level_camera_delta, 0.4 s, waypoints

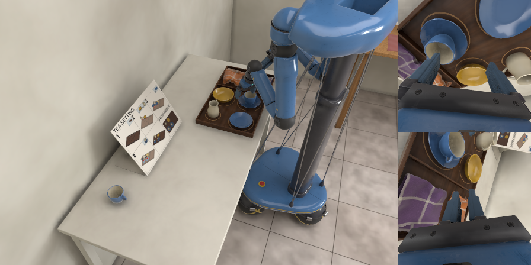R 358 1132 1650, -72 62 -32, -57 -79 -24, 19. L 240 1182 1462, -12 96 23, -88 0 -48, 94. Base. Camera 1306, -1 72 70, 100 2 0

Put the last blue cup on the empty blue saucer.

R500499500501500501500 L490500490500500500500 B499500500
